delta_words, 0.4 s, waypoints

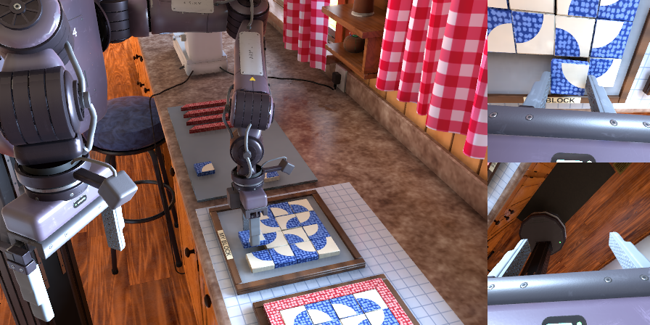R -193 402 417, 0 100 0, -44 0 -90, 110. L 2 706 844, 3 99 -10, 26 -10 -96, 49. Base. Camera 762, -1 53 85, 100 2 0

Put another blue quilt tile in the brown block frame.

R right 0 tipaway 0 L right 1 down 14 near 1 close 6 B500500500
